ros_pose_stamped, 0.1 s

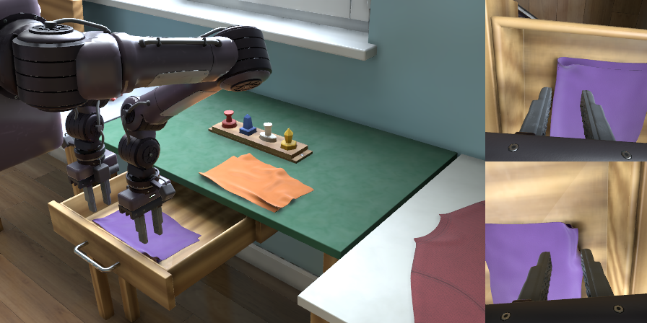R 305 -66 710, 0 0 -100, -100 0 0, 31. L 306 128 710, 0 0 -100, 100 0 0, 31. Base. Camera -292 -917 1430, 64 60 -47, 67 -74 -4
right_pose: {position: {x: 0.3050, y: -0.0658, z: 0.7096}, orientation: {x: 0.708, y: -0.706, z: -0.001, w: 0.002}}
right_gripper: {position: 0.0314}
left_pose: {position: {x: 0.3062, y: 0.1284, z: 0.7097}, orientation: {x: 0.707, y: 0.707, z: 0.000, w: 0.002}}
left_gripper: {position: 0.0312}
base: {forward: 0.0000, left: 0.0000, turn_left: 0.000}

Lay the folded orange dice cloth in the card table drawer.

right_pose: {position: {x: 0.3222, y: -0.0785, z: 0.7501}, orientation: {x: 0.708, y: -0.706, z: -0.001, w: 0.003}}
left_pose: {position: {x: 0.3233, y: 0.1153, z: 0.7501}, orientation: {x: 0.707, y: 0.707, z: 0.001, w: 0.001}}
